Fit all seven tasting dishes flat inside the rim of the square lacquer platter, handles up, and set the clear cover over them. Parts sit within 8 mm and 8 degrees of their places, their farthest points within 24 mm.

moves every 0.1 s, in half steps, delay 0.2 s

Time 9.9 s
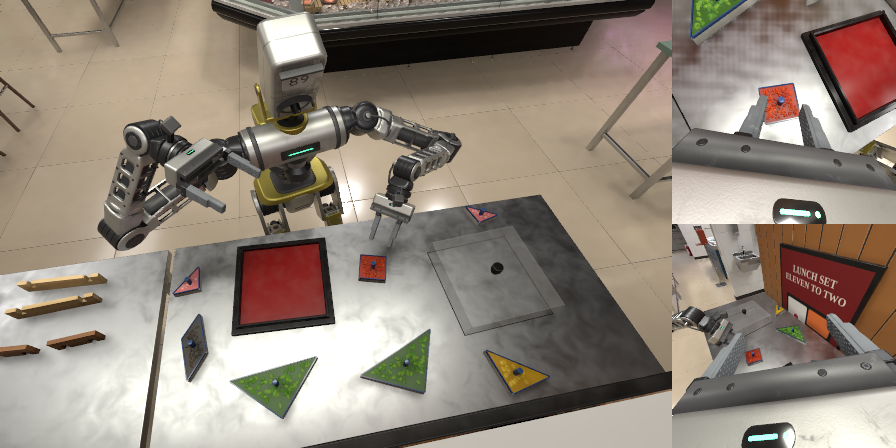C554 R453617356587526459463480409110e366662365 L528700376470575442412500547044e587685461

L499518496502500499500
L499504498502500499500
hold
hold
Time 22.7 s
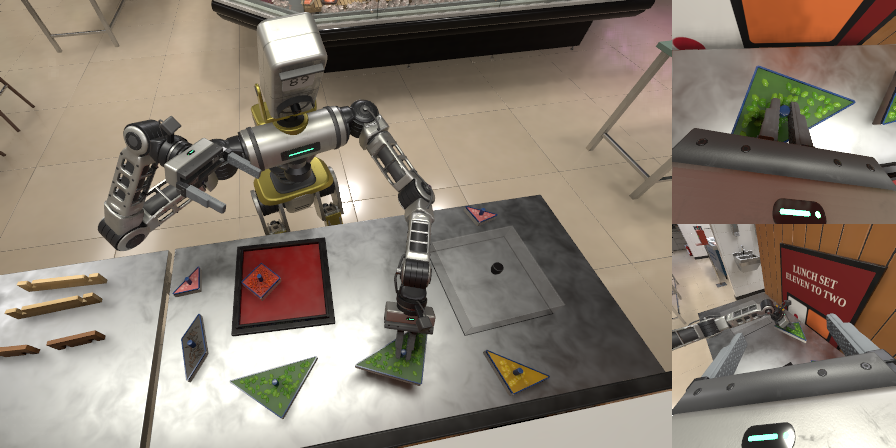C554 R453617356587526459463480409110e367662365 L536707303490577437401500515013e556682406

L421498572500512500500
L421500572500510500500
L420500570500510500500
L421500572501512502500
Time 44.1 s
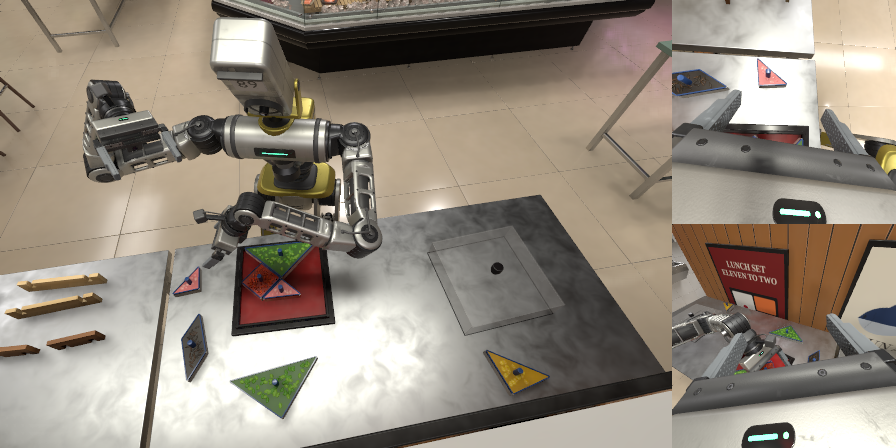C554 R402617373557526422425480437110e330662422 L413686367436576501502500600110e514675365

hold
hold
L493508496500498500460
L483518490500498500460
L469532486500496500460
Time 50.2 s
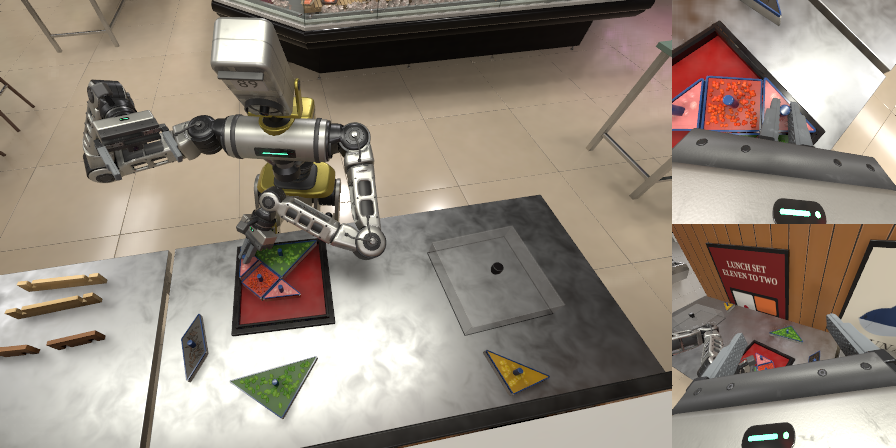C554 R403617373558526422425480437110e330662421 L428712370453577457432500574012e519690371

L500514500
L500510500
hold
hold
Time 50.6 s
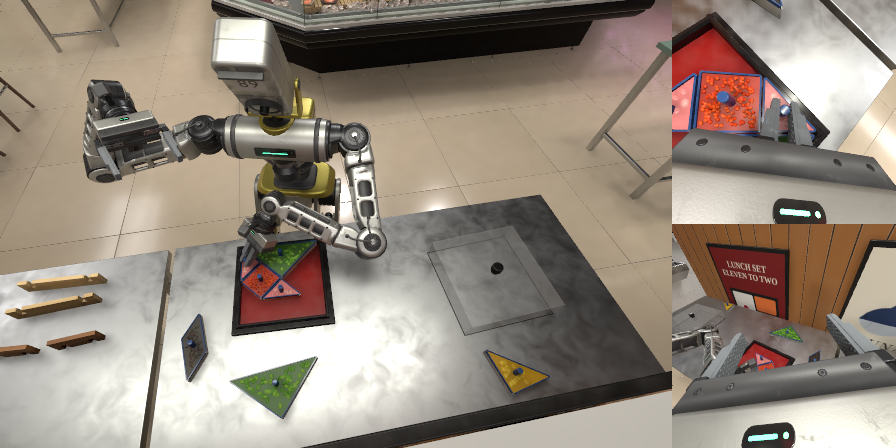C554 R403617372558526422425480437110e330662421 L428716370452577457432500574012e520692373

L500500500500500500532
hold
hold
hold
hold
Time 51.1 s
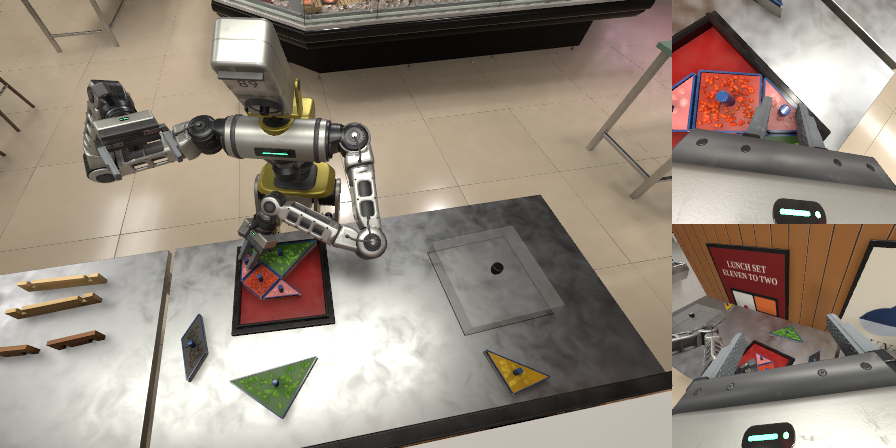C554 R403617372558526422425480437110e330662421 L428716370453577457432500574044e520692373

hold
L504488501
L507472502
L502456493500502500500
L495448476500506500500
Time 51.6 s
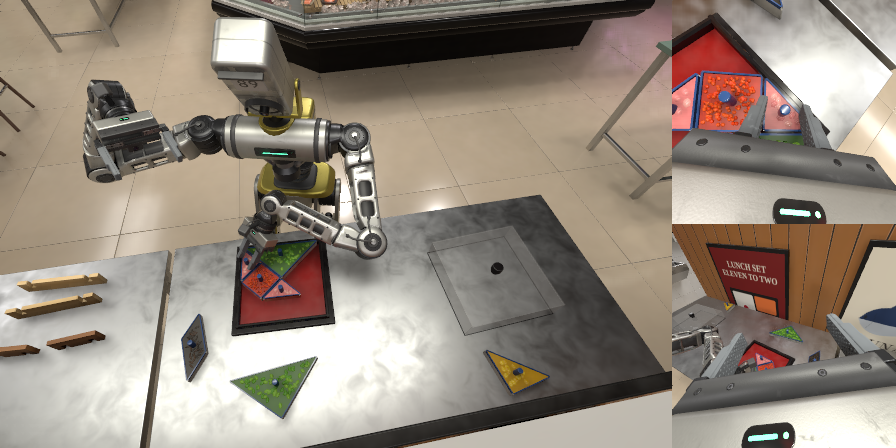C554 R403617372558526422425480437110e330662421 L428714370452577457432500574044e520692373

L482462445500510500500
L470484415499512502500
L462498403499514502500
L460506401498514501500
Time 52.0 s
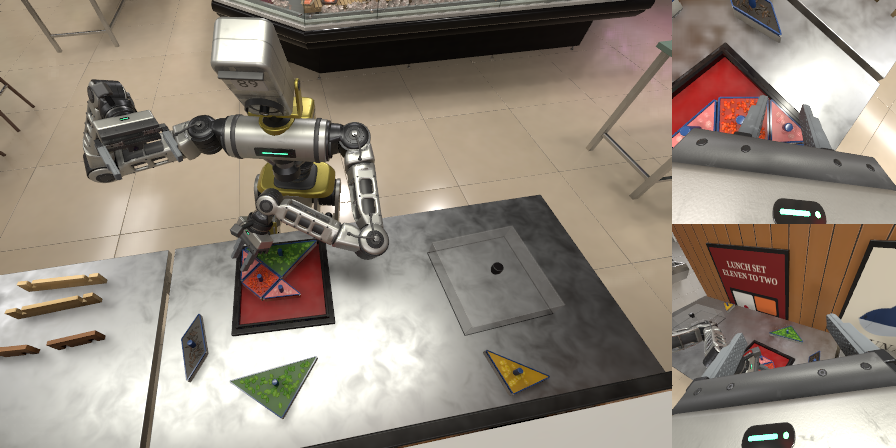C554 R403617373558526422425480437110e330662421 L426705362450576459437500577044e520686370

L458508404499514502500
L458508404499516502500
L460510403499516502500
L461510405499514502500
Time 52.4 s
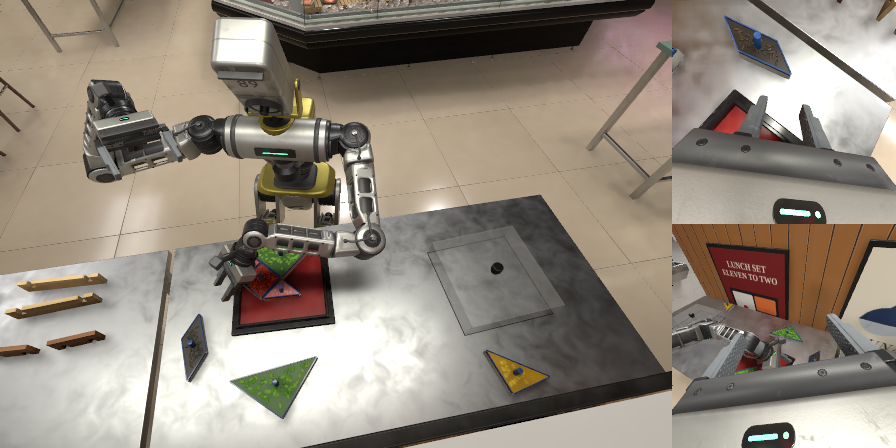C554 R403617373557526422425480437110e330662421 L417706340445576465445500584044e517683368

L464508415499512502500
L469506428498510501500
L477506446498508501500
L485504467498506501500
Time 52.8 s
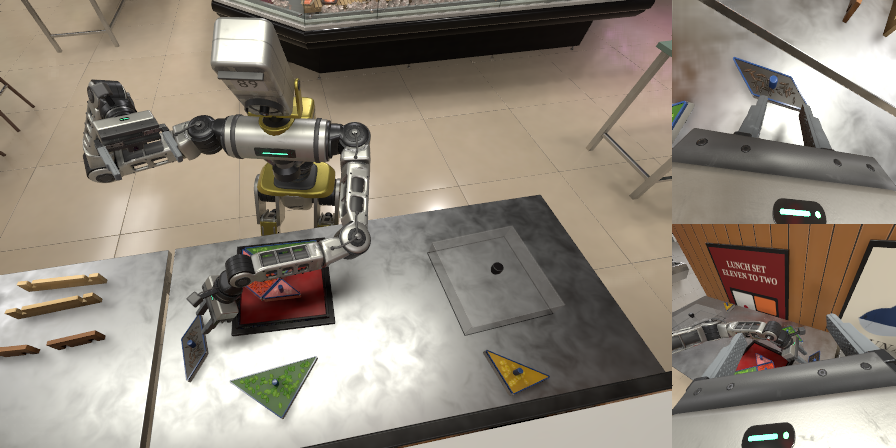C554 R403617372557526422425480437110e330662421 L409708320441575470454499589044e507680367

L493502483
hold
hold
hold
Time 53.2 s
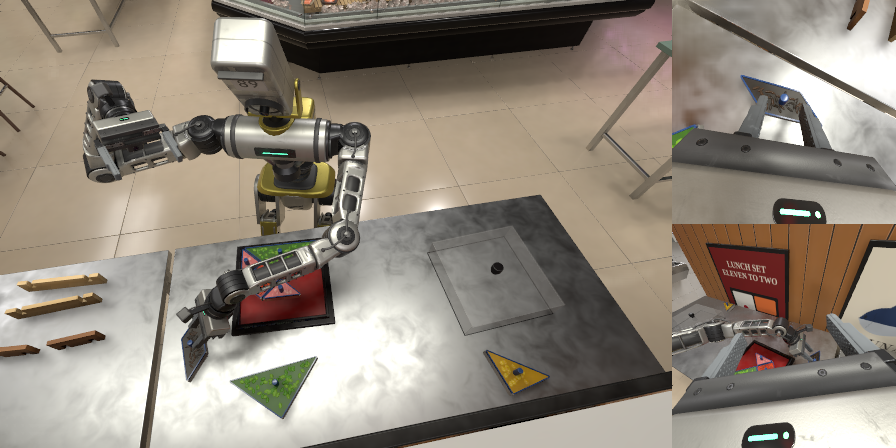C554 R403617373557526422425480437110e330662421 L406709314440575472458500591044e500678367

L491512496
L481524493
L475536492
L474542491
L481538491
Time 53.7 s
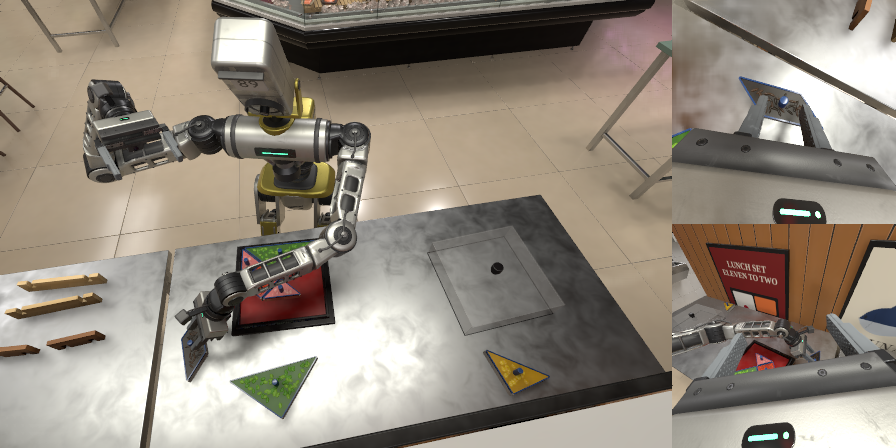C554 R403617373557526422425480437110e330662421 L404711313440575472458500591044e497678368

L488526495
L496512499
L498504501
hold
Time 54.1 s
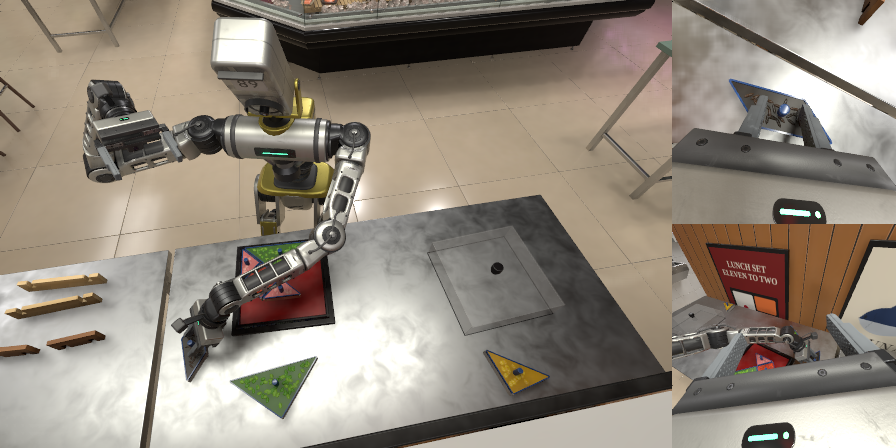C554 R403617372557526422425480437110e330662421 L400719311440575472458500591044e491680370

L500500500500500500460
L500500500500500500460
L500500500500500500467
hold
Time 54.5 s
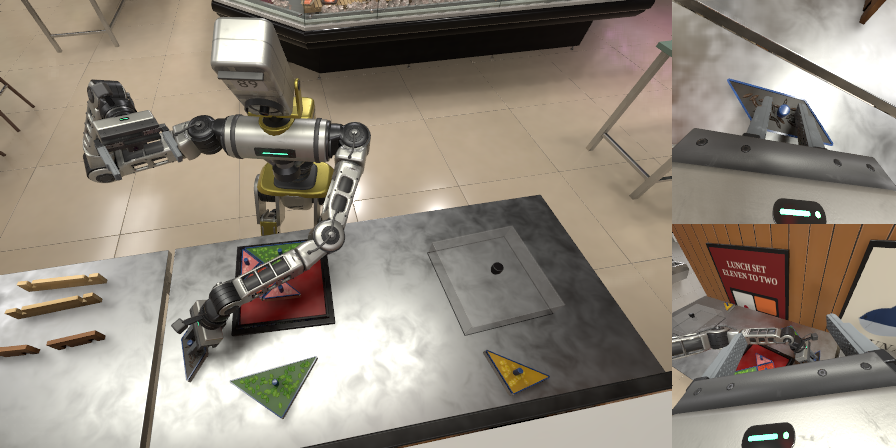C554 R403617373558526422425480437110e330662421 L400719311440574472458500591017e491680370

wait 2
L500486500
L502472499500498500500
L511452503500494500500
L525442508500486500500
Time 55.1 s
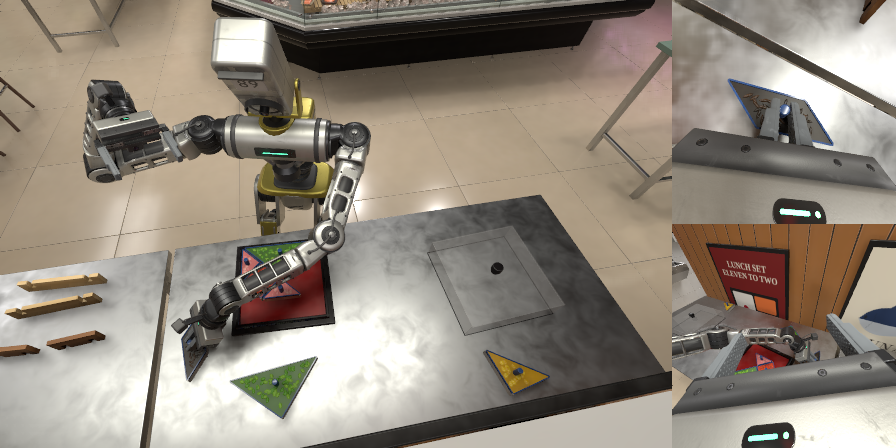C554 R403617372558526422425480437110e330662421 L400719311440575472458500591013e491680370

L544450515500476500500
L555464520500468500500
L562478520501466502500
L562488522500464500500
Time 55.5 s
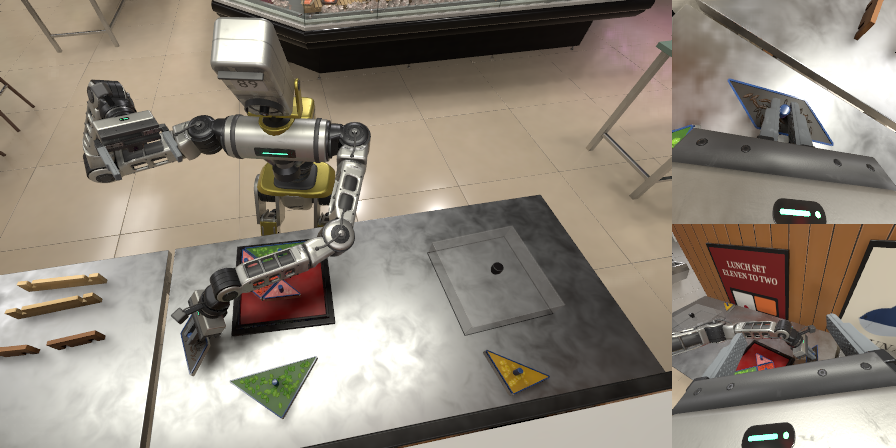C554 R403617372558526422425480437110e330662421 L405708313443575465448500585013e499676367

L562496522500464500500e547516504
L562498522500464500500
L564500521502464499500
L565500523502464499500
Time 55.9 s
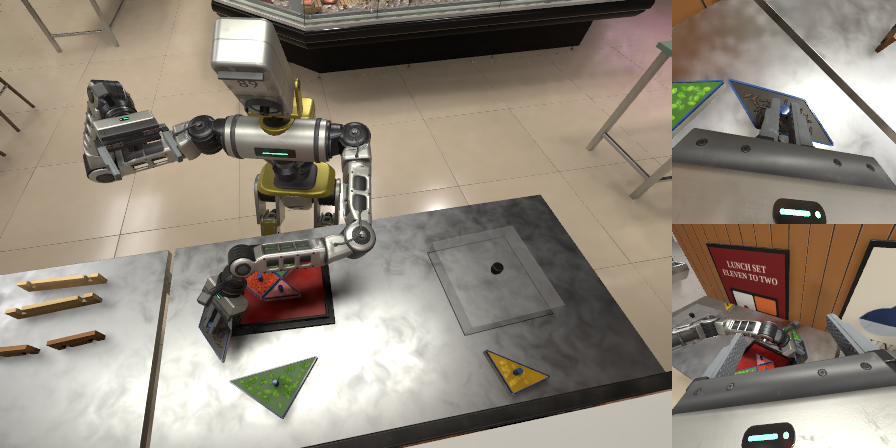C554 R403617372558526422425480437110e330662421 L419705318454574451427500568013e511678366

L565502523500462500500
L565502523500462500500
L565502523500464500500
L565500523500464500500
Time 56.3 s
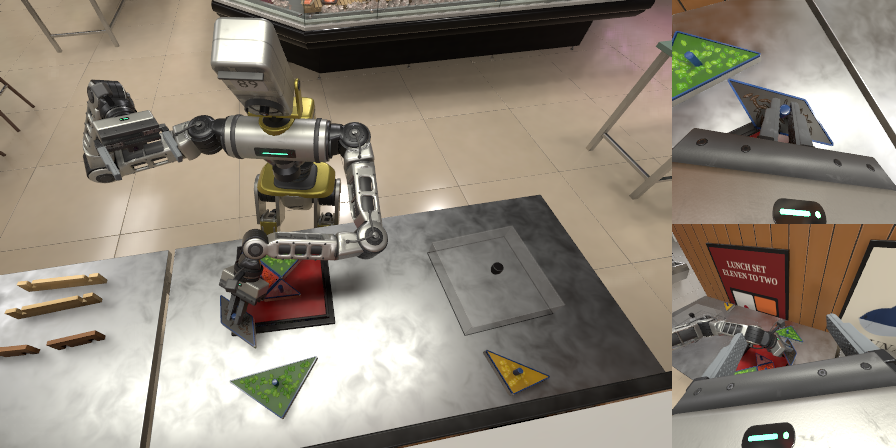C554 R403617372558526422425480437110e330662421 L433704323470574440411500545013e519680368

L565500525502464499500e519496503
L565502525501464498500e522478498
L565504525499464498500e524466495
L563504526502464499500e522466496
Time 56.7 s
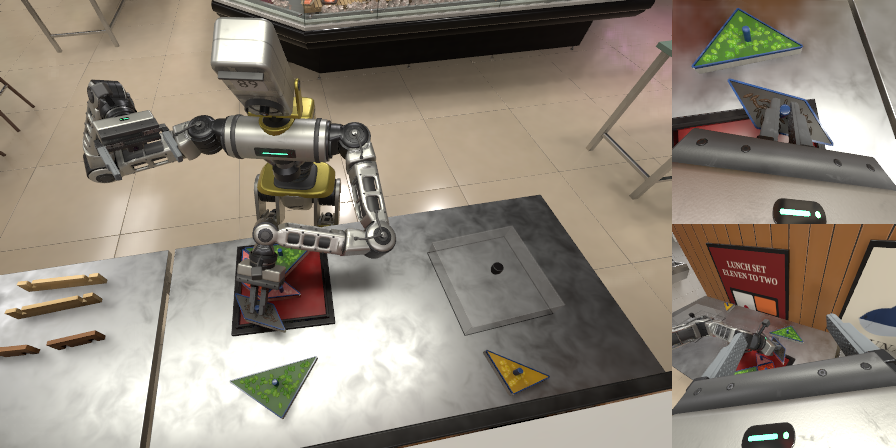C554 R403617372558526422425480437110e330662421 L447704329487574434402499519013e525681369

L558506523502468499500e522470498
L549508519500472500500e516476500
L535510513500480500500e508484500
L521512509502488499500e508490500
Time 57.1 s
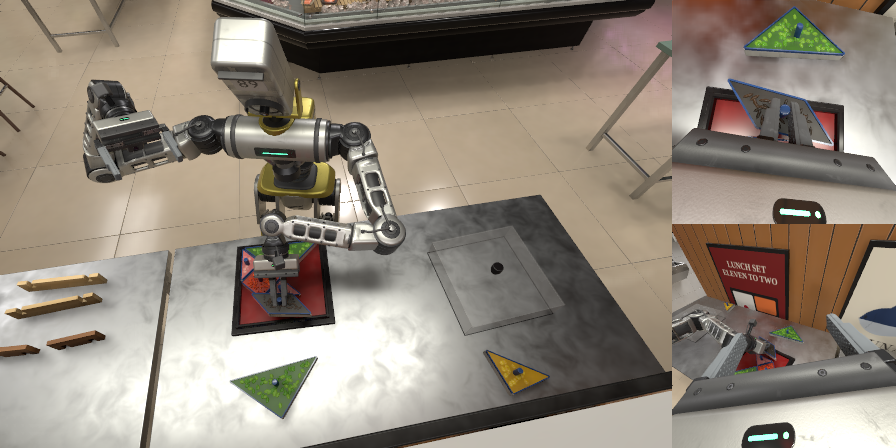C554 R403617372558526422425480437110e330662421 L461705334504574433400500493013e530674368

L509508504
L502500501500498500500
hold
hold
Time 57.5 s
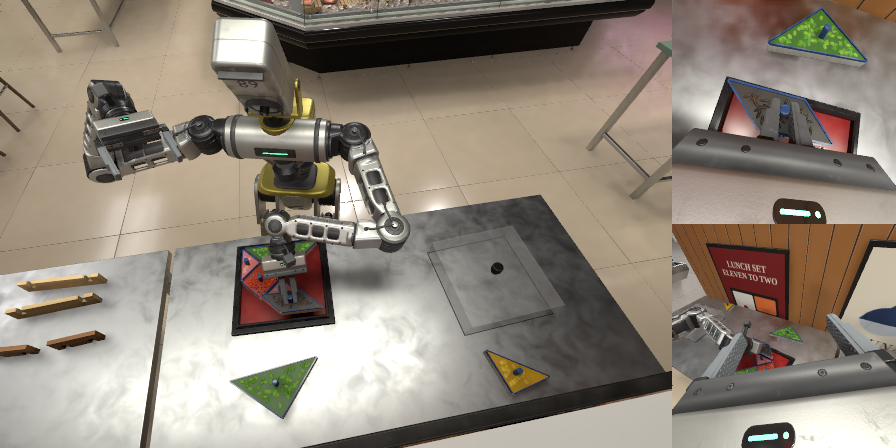C554 R403617372557526422425480437110e330662421 L467708336511575434402500482013e532672368

L498504501e498494499
L498508501e499490498
L499512498e499488498
L500514500e504494499
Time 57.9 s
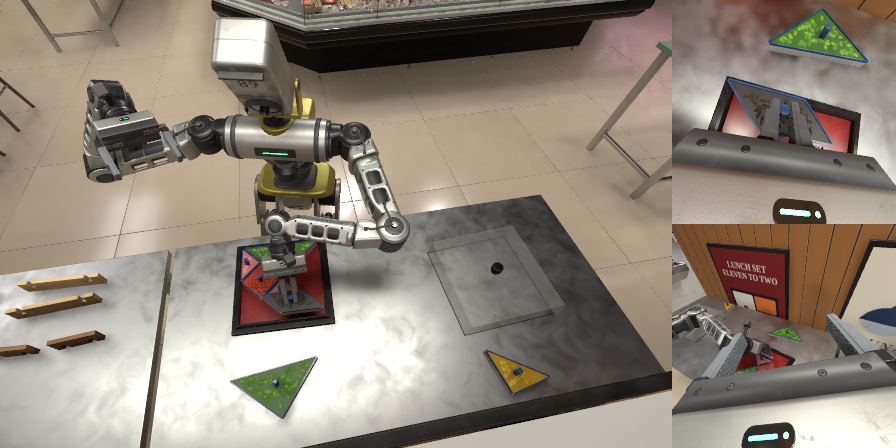C554 R403617372558526422425480437110e330662421 L467708336512575434402500482013e532672368

L500518500e502496499
L500522500e498492499
L500520500e499490498
L499516502e498496499
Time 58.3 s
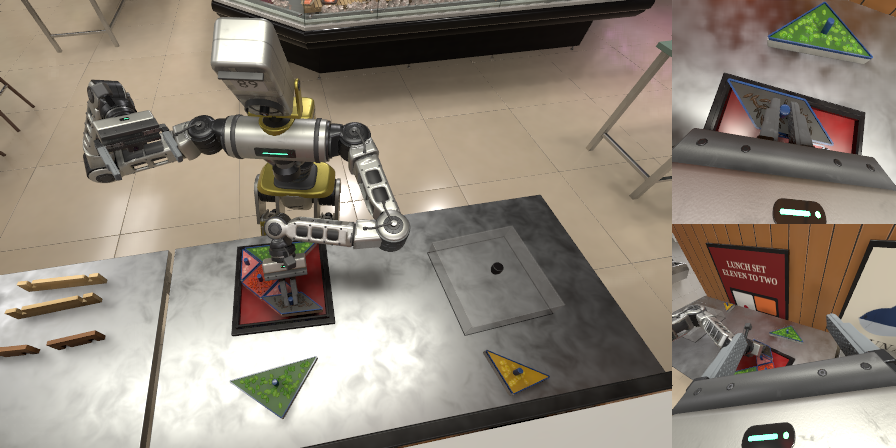C554 R403617372557526422425480437110e330662421 L467711336512575434402500482013e532670368

L500512500
L500510500
hold
hold
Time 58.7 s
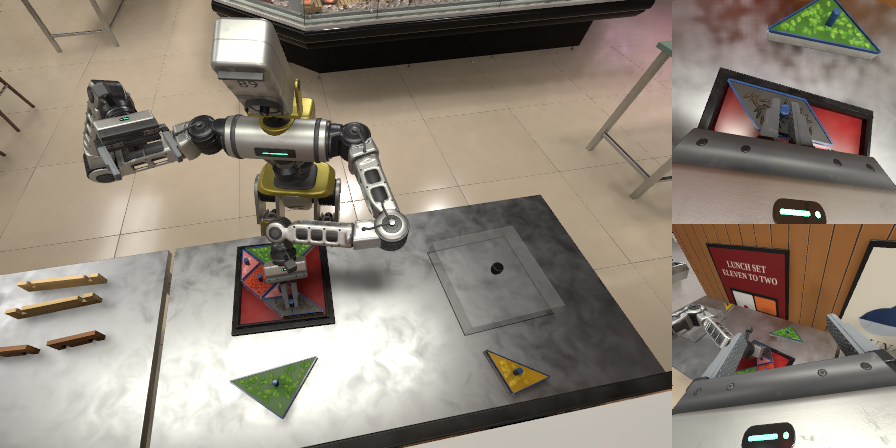C554 R403617373557526422425480437110e330662421 L467715336512574434402500482013e532669368

L500502500500500500531
hold
L500500500
hold
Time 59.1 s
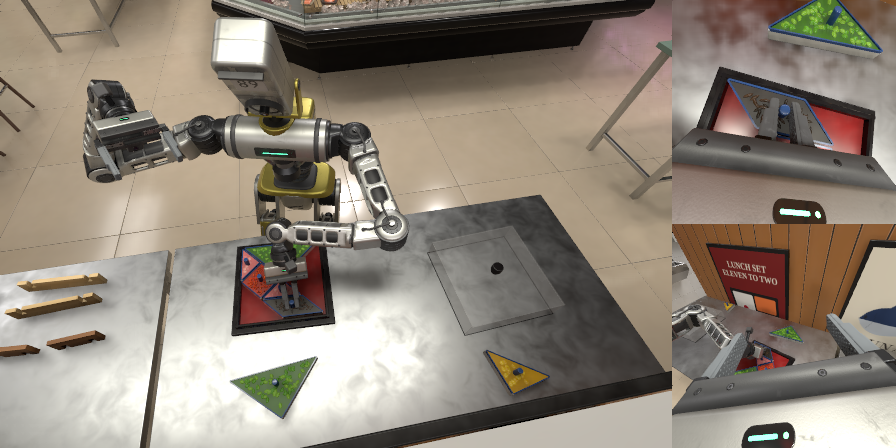C554 R403617373558526422425480437110e330662421 L467716336512574434402500482031e532670368

hold
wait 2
L499488504e501486498
L498476507e496470495
L496460501e492458494
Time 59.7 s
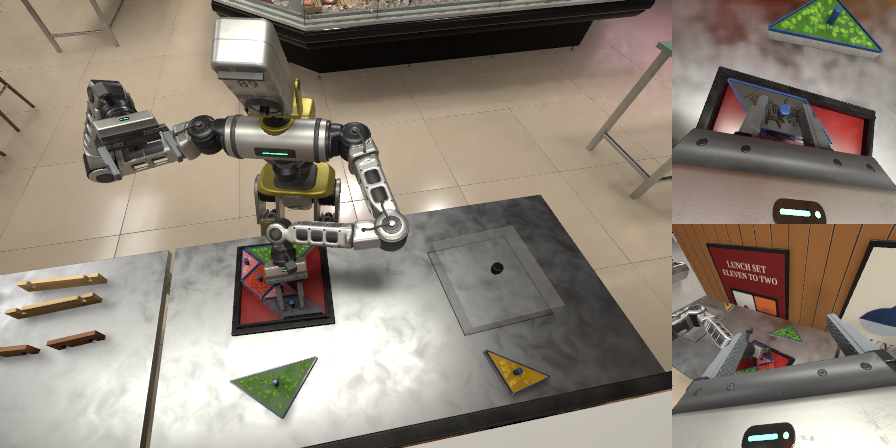C554 R403617372558526422425480437110e330662421 L467716336512574434402500482044e532670368

L492450488e496462495
L489462453502502499500e497472497
L486482419502504499500
L484498405502504501500
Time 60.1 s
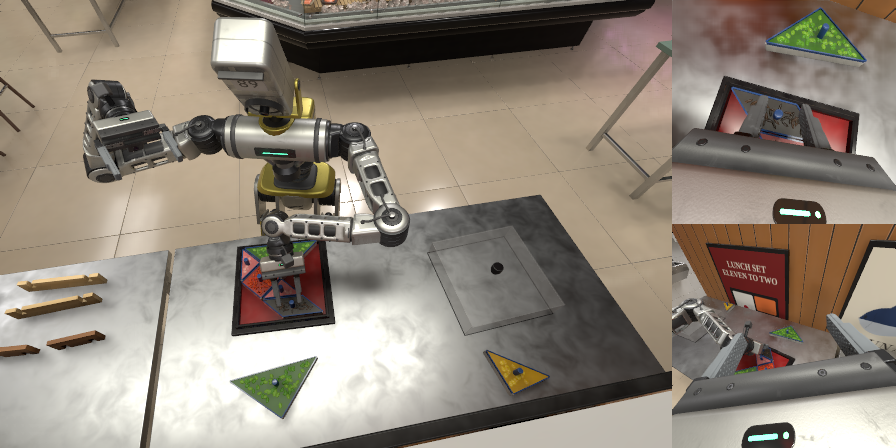C554 R403617373557526422425480437110e330662421 L465707334512574434402500482044e531662367

L485506402502504501500
L485510402502504499500
L486512406500504500500
L487510416500504500500
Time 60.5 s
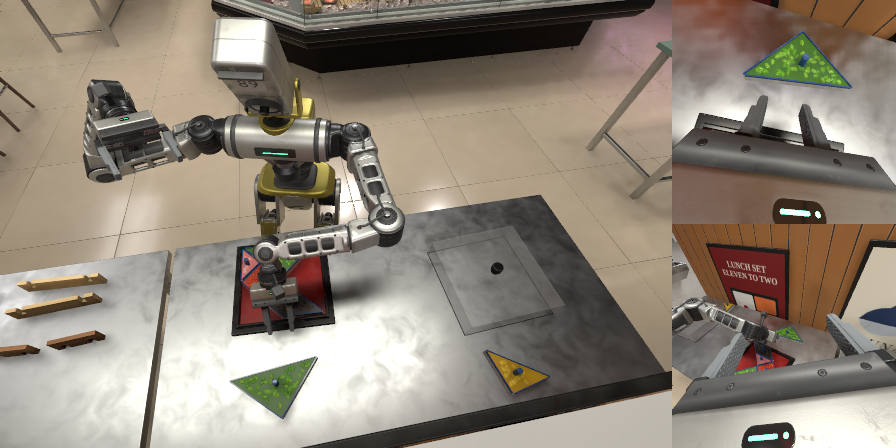C554 R403617373557526422425480437110e330662421 L462706313510576436401500485044e527660366

L489508430
L492506450501502502500
L495506468
L498504484500502500500
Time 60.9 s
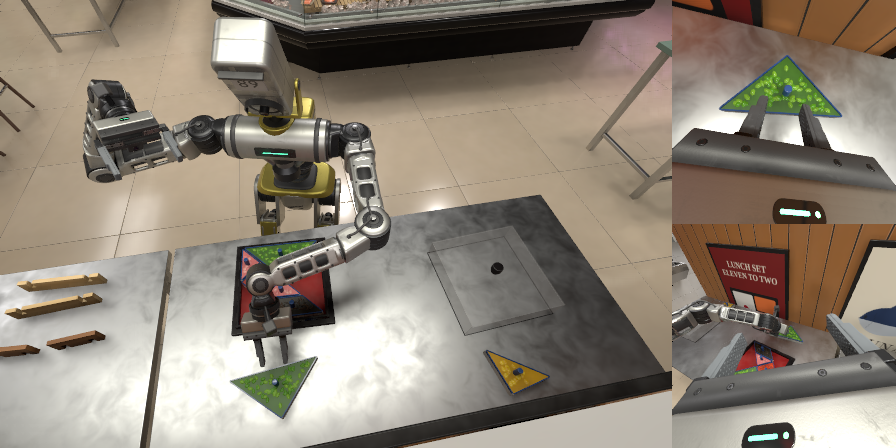C554 R403617372557526422425480437110e330662421 L459708296509577436401501487044e519662364

hold
hold
hold
L502510491
L503522481
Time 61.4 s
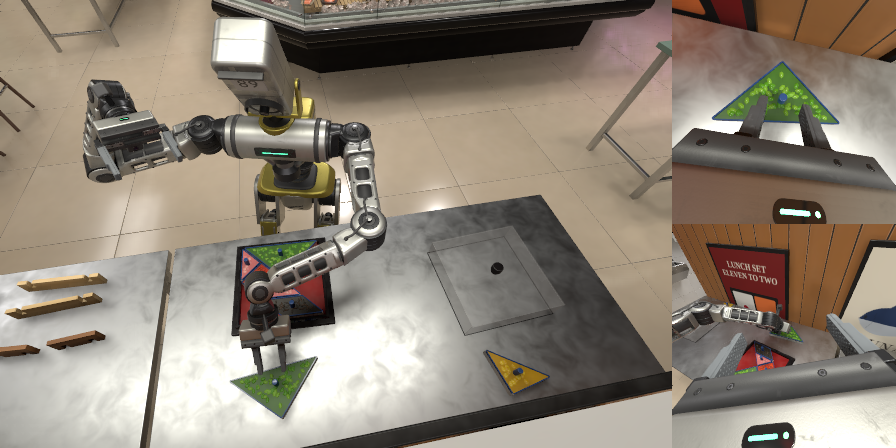C554 R403617373557526422425480437110e330662421 L459709293508577436401500488044e517662364

L503536474
L503542472
L503536481
L503524489498500501500
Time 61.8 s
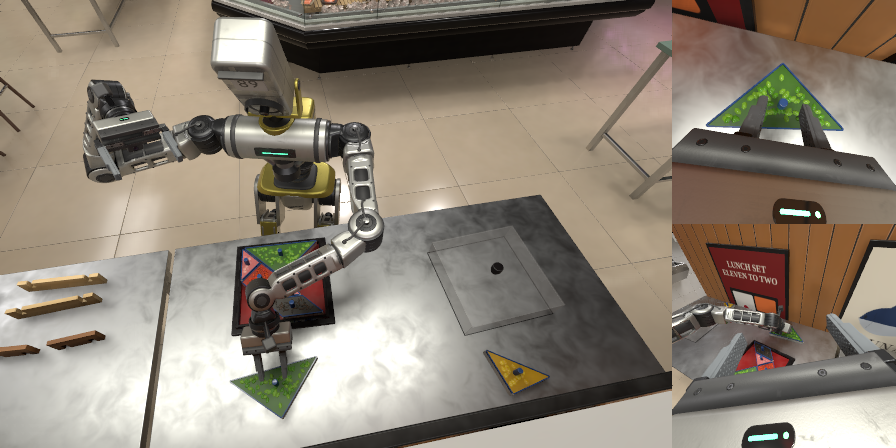C554 R403617372557526422425480437110e330662421 L459713290508577437401500488044e515665364

L501514496
L499504498
hold
L500498500500500500460
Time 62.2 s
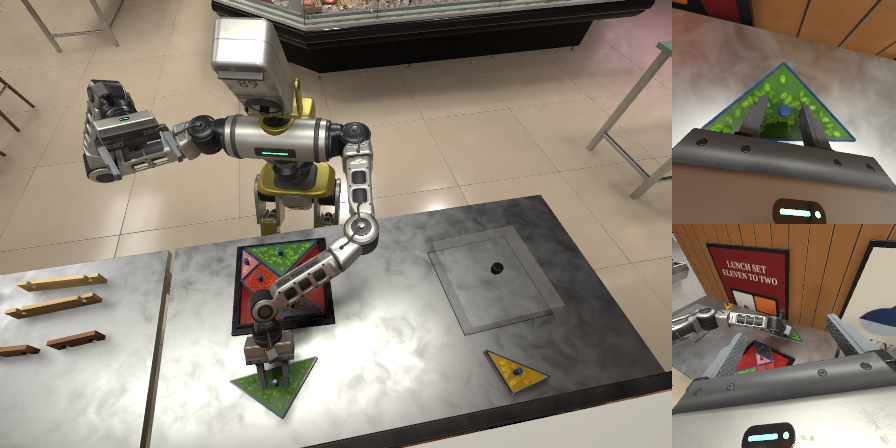C554 R403617373557526422425480437110e330662421 L460720287508576436401500488044e513668364

L500500500500500500460
L500500500500500500468
hold
hold
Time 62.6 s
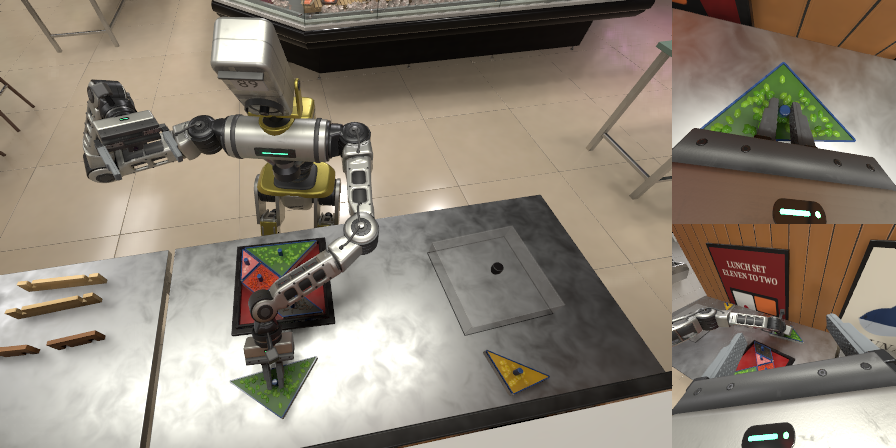C554 R403617373558526422425480437110e330662421 L460719286508576436401500488013e513668364

hold
L500486500
L500470500
L501442502498502501500
L501426510498506501500
L504426528500518500500e546460502
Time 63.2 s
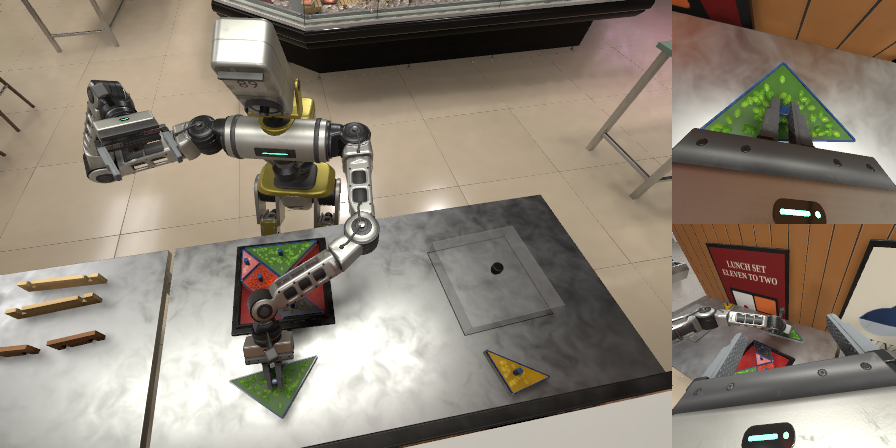C554 R403617372558526422425480437110e330662421 L460717286508577436401500488013e513667364

L506442544500530500500e566468506
L510460551500536500500e574480511
L509476554500538500500e571488517
L509486554500538500500e568494520
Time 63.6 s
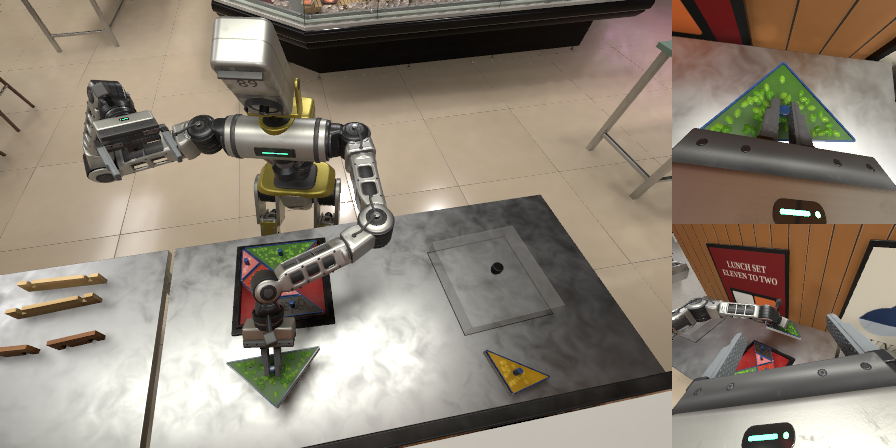C554 R403617372558526422425480437110e330662421 L461702292499576435400500501013e523659365

L509492554500536500500e562498522
L509496556500536500500e559500525
L507498556500538500500
L507498556500538500500
